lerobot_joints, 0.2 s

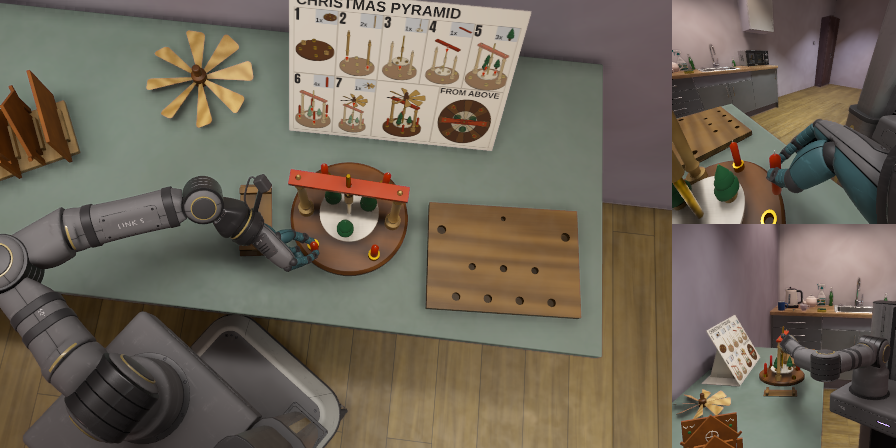R joints -2 88 -87 126 44 49 120, 14 -376 120, -34 -62 -70, -88 48 0, 3, tips 13 27 104, 13 49 105, 5 38 53. Torso joints 594. Base. Camera -192 -213 1192, 18 -20 -96, -76 -65 -1
{"j1.pos": -1.6, "j2.pos": 88.3, "j3.pos": -87.0, "j4.pos": 125.6, "j5.pos": 44.0, "j6.pos": 49.4, "j7.pos": 120.0, "grip.pos": 4, "thumb_x.pos": 13.1, "thumb_y.pos": 27.4, "thumb_z.pos": 104.3, "index_x.pos": 13.2, "index_y.pos": 48.9, "index_z.pos": 105.4, "middle_x.pos": 5.3, "middle_y.pos": 37.8, "middle_z.pos": 53.1, "t1.pos": 593.6, "forward.pos": 0.0, "left.pos": 0.0, "turn_left.pos": 0.0}

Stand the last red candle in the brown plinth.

{"j1.pos": -1.0, "j2.pos": 89.8, "j3.pos": -85.4, "j4.pos": 120.9, "j5.pos": 43.9, "j6.pos": 52.0, "j7.pos": 123.2, "grip.pos": 0, "thumb_x.pos": 14.1, "thumb_y.pos": 35.4, "thumb_z.pos": 102.3, "index_x.pos": 14.2, "index_y.pos": 41.9, "index_z.pos": 103.4, "middle_x.pos": 5.3, "middle_y.pos": 37.8, "middle_z.pos": 53.0, "t1.pos": 593.6, "forward.pos": 0.0, "left.pos": -0.1, "turn_left.pos": 0.0}
